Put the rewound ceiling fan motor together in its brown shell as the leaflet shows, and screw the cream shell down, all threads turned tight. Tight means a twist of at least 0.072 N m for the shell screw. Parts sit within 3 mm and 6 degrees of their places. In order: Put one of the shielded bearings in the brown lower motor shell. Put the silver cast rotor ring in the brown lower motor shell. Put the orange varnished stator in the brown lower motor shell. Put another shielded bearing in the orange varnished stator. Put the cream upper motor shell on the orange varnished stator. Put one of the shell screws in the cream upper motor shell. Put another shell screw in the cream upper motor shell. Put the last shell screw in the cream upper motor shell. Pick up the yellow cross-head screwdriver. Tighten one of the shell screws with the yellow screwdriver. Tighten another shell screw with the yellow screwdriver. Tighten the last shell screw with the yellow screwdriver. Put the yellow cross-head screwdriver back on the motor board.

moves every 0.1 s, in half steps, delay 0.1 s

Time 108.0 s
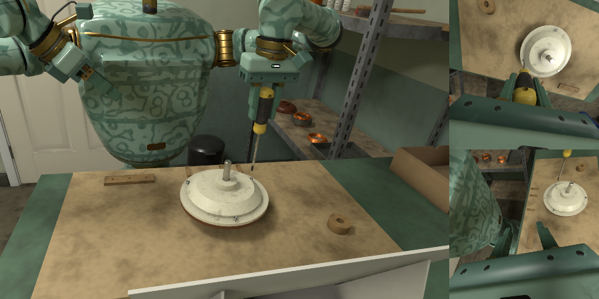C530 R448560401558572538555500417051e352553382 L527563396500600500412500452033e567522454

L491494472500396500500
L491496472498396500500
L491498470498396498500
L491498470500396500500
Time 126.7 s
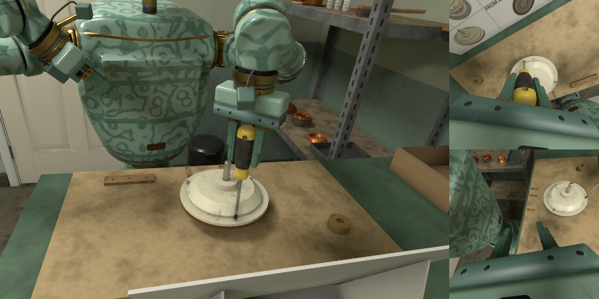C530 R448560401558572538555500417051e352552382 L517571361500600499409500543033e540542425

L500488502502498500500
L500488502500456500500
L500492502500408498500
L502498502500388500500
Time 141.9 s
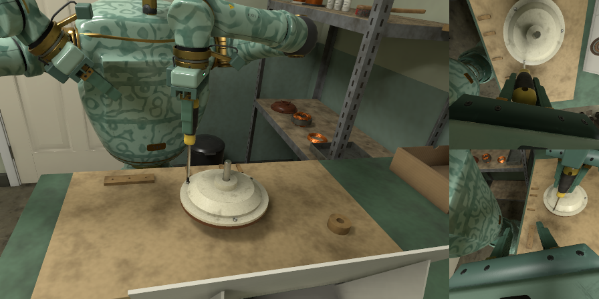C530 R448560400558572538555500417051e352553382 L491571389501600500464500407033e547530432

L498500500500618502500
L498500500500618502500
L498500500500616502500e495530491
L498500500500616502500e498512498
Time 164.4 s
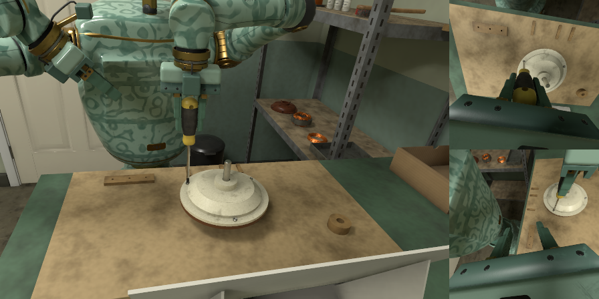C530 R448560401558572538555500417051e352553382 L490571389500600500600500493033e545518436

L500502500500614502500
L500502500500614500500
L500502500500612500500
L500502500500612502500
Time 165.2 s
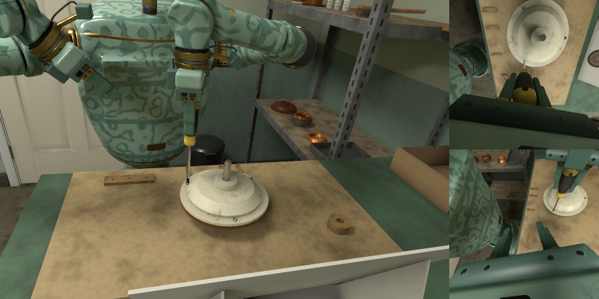C530 R448560400558572538555500417051e352553382 L491571389501600500490500400033e547535430

L498502500500612502500e499522496
L498502502500612502500e500500500
L498502502500610502500e504498503
L498502500502612500500e498508498
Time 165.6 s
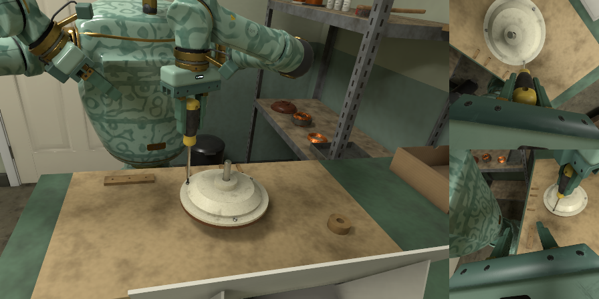C530 R449560401558572538555500417051e352553382 L491571389500600499413500452033e547539429

L498502500502612500500e498506498
L500502502500610500500e502502500
L500502502500610502500e502502500
L500502502502610500500e500504500
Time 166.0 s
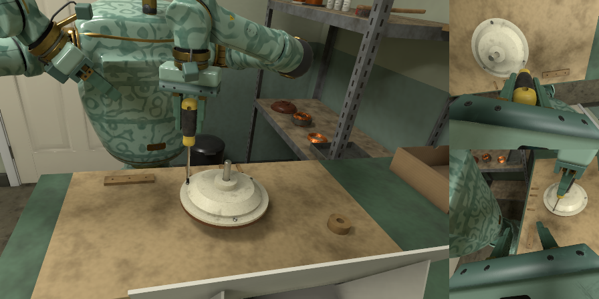C530 R448560401558572538555500417051e352553382 L490571389500600499406500534033e546539429

L498502502500612500500e500500500
L498502502500612500500e498506498
L500502502502612500500
L500502500502608500500e493528493
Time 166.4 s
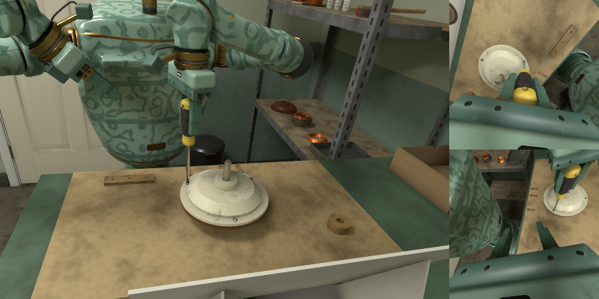C530 R448560401558572538555500417051e352553382 L490571389500600500464500593033e546541428

L500502502500594500500
L500500502498578502500
L500500502500558502500
L500500500500540500500
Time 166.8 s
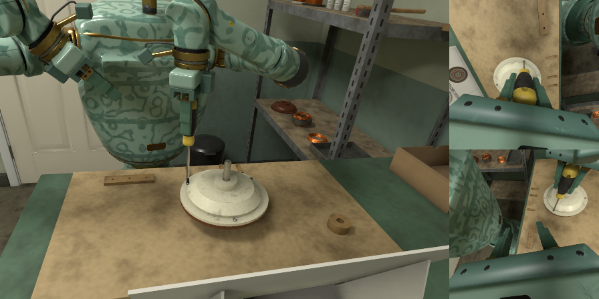C530 R448560401558572538555500417051e352553382 L490571389500600500530500595033e544546427

L498500502500522500500
hold
L500498502500498500500
hold
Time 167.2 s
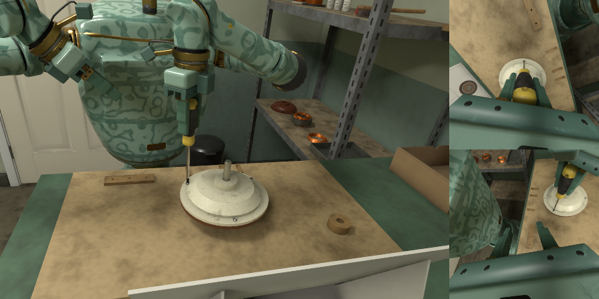C530 R448560401558572538555500417051e352553382 L490572389500600500542500591033e544547427

hold
hold
hold
L500488500
L500478502500496500500
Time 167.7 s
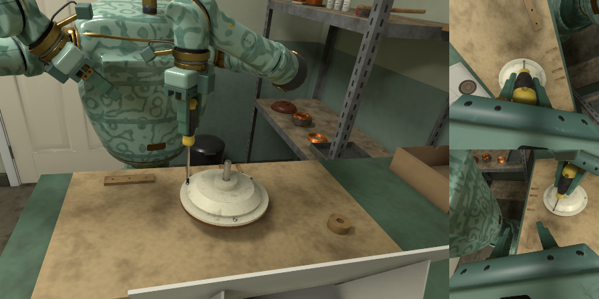C530 R448560400558572538555500417051e352553382 L490571389500600500541500591033e544546427

L503476505498482502500
L507488505497462506500
L511490506496436511500
L512486510497414516500
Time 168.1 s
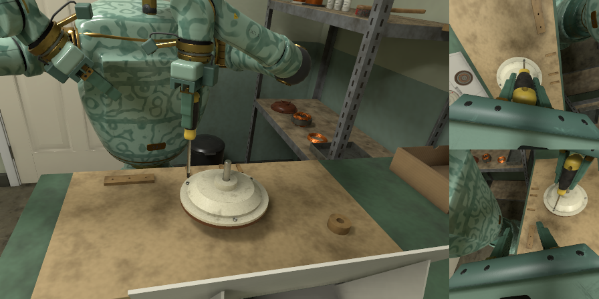C530 R448560400558572538555500417051e352553382 L492567390496600498512503599033e548542429

L512486514499404518500
L509488516501402518500
L505492517504404521500
L503494517506404523500e533490530
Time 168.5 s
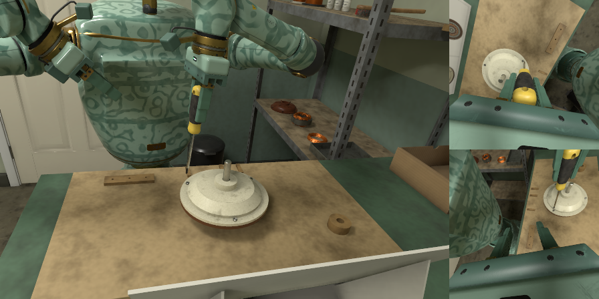C530 R448560401558572538555500417051e352553382 L494565393487599492449500586033e555539435

L503494517508404524500
L503494517512402526500
L503496517514402527500
L503498517517404529500
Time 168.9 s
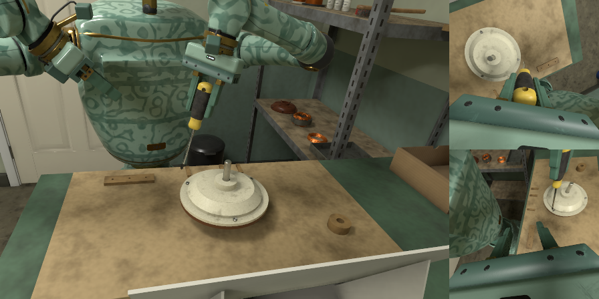C530 R448560400558572538555500417051e352553382 L494564396476596485406481528033e562536442

R510500502 L503496517519408532500
R522500502 L503498517521408532500
R536498500 L503498519524408535500
R549498501 L501498518526410537500
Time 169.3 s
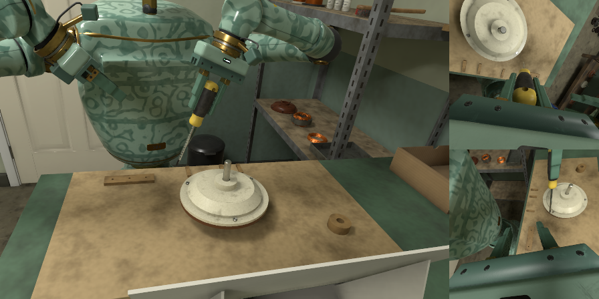C530 R452560400558572538555500417051e355553380 L495564399466592478419460457033e569534451

R557500502 L501498516528410537500
R557500502 L501500516532412538500
R557500502 L501502516533414540500
R557500502 L501500516535416543500
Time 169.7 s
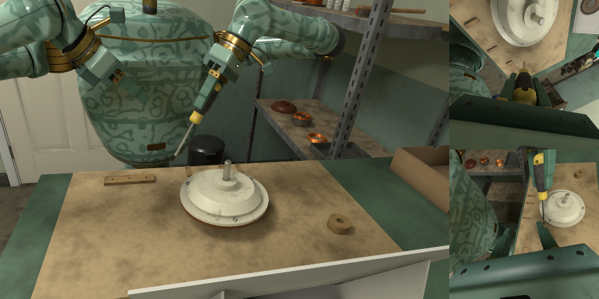C530 R466560400558572539555500417051e370553372 L495565403456585471489463408033e576532462

R557500502 L499500516537418543500e519492544
R557498500 L499502516539424543500e513494539
R557500502 L500502512531442534500e511498530
R553500501 L501500508520462524500
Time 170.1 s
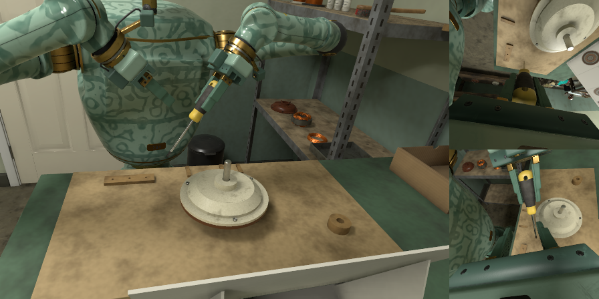C530 R479560400558572539555500417051e383552368 L495565406448578466548494412033e579531471

R540500501 L499500506510480512500
R526498501
L498498502500500500500
hold
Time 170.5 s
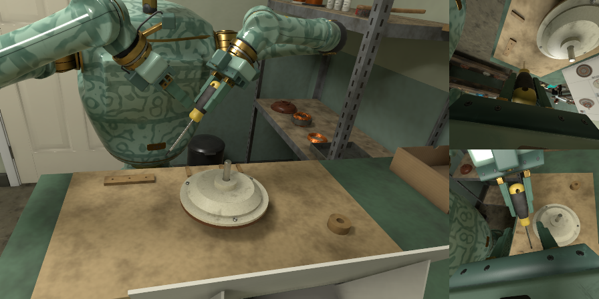C530 R485561400558572539555500417051e389552367 L495565407447577465556501417033e579531472

R500500502
hold
hold
R503506505
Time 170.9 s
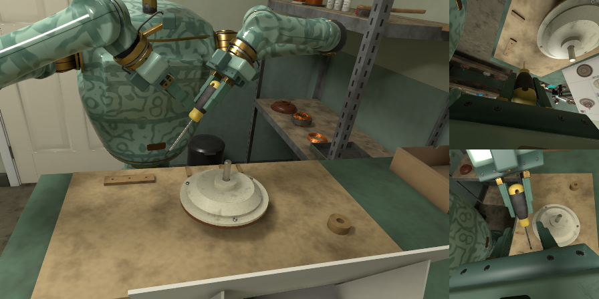C530 R485561400558571538555500417051e389552367 L495565407447577465555501417033e579531472

R510514510
R520526516
R527536521
R528538523502502500500
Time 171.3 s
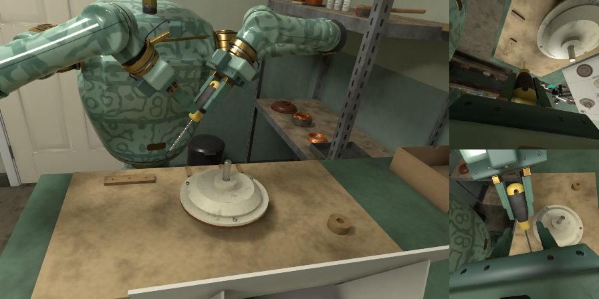C530 R489566403558571539555500417051e393555367 L495565407447577465555501417033e579531472

R525534519
R516524513
R509510508500500500460
R503504505500500500460
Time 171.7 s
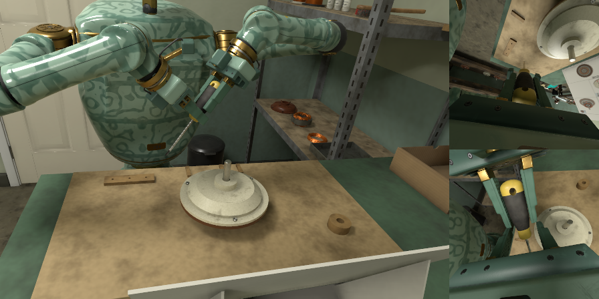C530 R493572406558571539555501416042e397558367 L495565407447577465555501417033e579531472

R502502502500500500460
R500500502500500500490
R500500502498500500490
R500500502498500500490
hold
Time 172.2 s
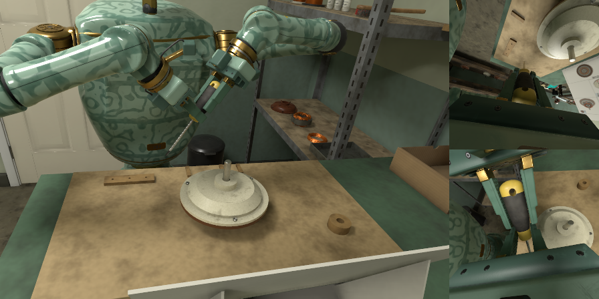C530 R494572406559571539555501416026e397558367 L495565407447577465555500417033e579531472

R500500500500500500500
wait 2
R500500502
hold
L500498500500500500519
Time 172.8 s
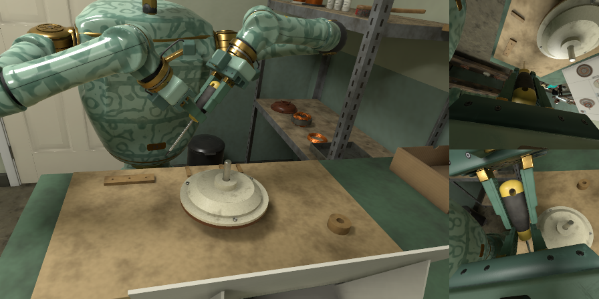C530 R494572406559571539555501416026e397558367 L495565407447577465555501417033e579531472

hold
hold
hold
L500498502
L505490507
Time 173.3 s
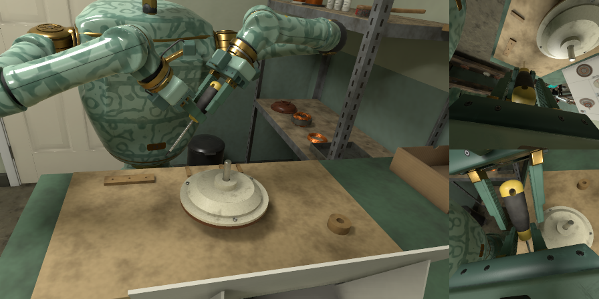C530 R494572406558571539555501416026e397558367 L495565407447577465555501417052e579531472

L512480510
R498502500 L523464518
R496508499 L535450520
R499520506497502508500 L546448514
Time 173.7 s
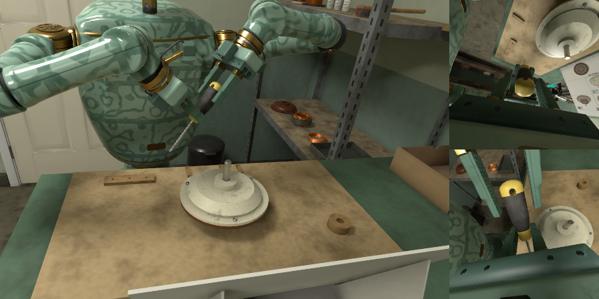C530 R493573406559571539555501416026e396558367 L499559410447577465555500417052e580530476

R508536514495506517500 L556454504
R523552531489510528500 L567464490
R537562545485516538500 L571472476
R542566552482518544500 L557480478
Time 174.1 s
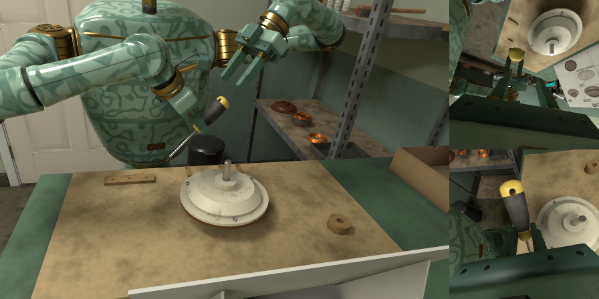C530 R498584412545584530547506412026e410554368 L514549408447577465555501417052e582530484

R540568550480520543500 L535488486
R533570542479520541500 L515494495500498500500
R518586538472516552500
R508598526466512563500
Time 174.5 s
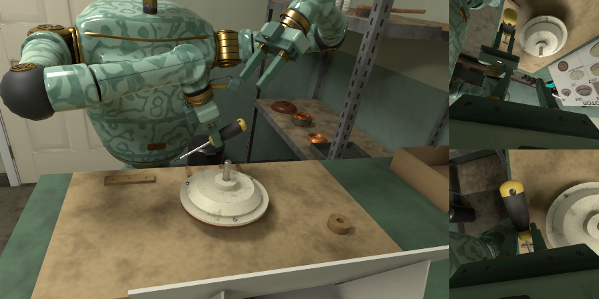C530 R505598420527595517532507406026e424552372 L520548406447578466554500416052e583531484

R503580507475516538500
R496560497486512520500
R494538497494506509500 L496498497
R496522501
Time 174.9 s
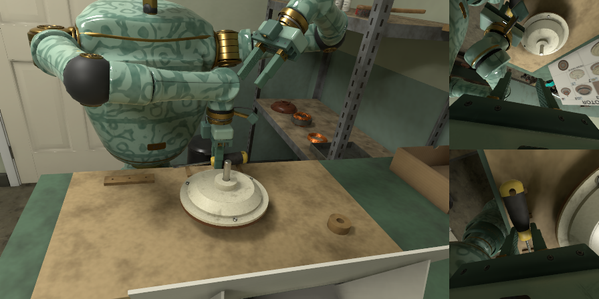C530 R506613421502600501522500402026e445548383 L519548406447577465556501417052e582531484

R500512502
R500504502
hold
hold
hold
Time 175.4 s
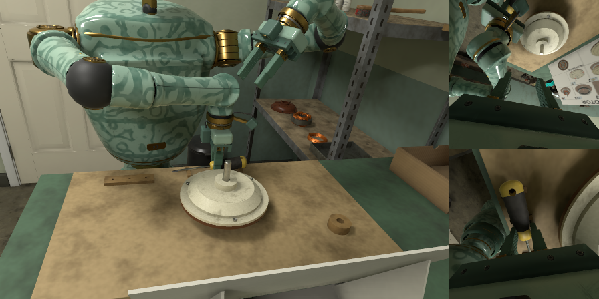C530 R506616422501600500522500402026e446550383 L519548406447577465556501417052e582531484

R500498500500500500524
hold
hold
R500500502
R500494502
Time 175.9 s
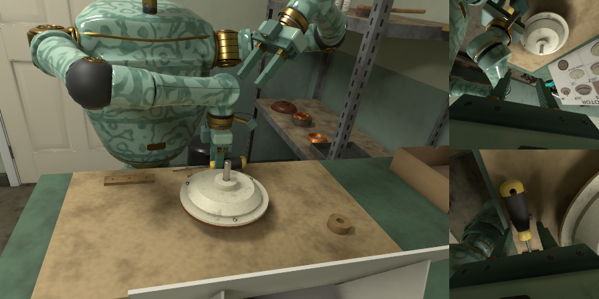C530 R506616421501600500522500402050e446550383 L519548406447577465556501417052e582531484

R500480502
R494462499
R488444498
R474436495
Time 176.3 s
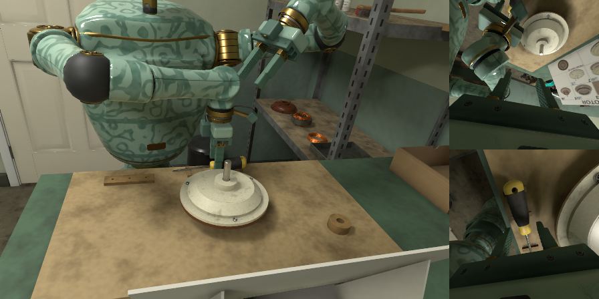C530 R505608421501600500522500402050e445545383 L519548406447577465556501417052e582531484

R455436490
R442442486
R438446485
R445454488e453480477
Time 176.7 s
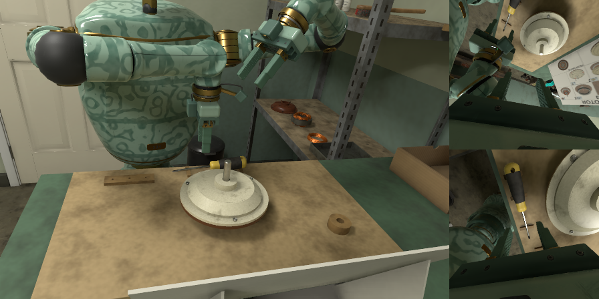C530 R493595418502600500522500402050e434536377 L519548406447577465556501417052e582531484

R461468493
R476482496
R490492498
hold
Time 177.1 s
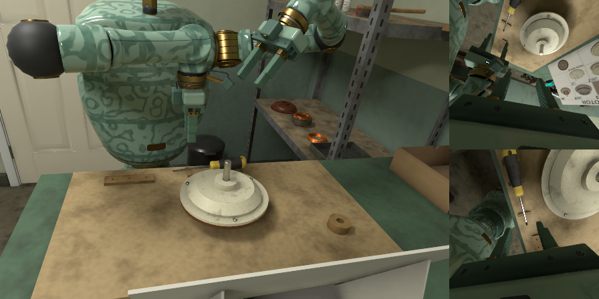C530 R488590417501600500522500402050e429534375 L519548406447577465556501417052e582531484

hold
hold
hold
hold
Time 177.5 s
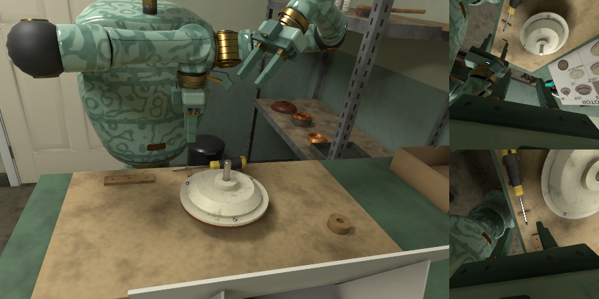C530 R488590417501600500522500402050e429534375 L519548406447577465556501417052e582531484

hold
hold
hold
hold
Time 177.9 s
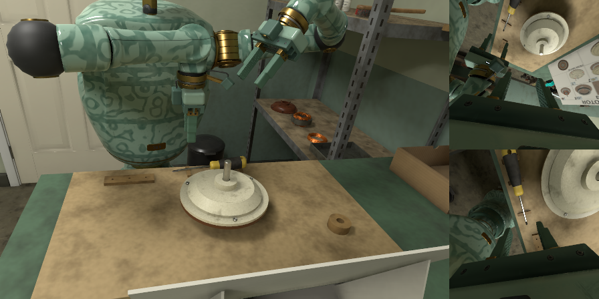C530 R488590417501600500522500402050e429534375 L519548406447577465556501417052e582531484

done
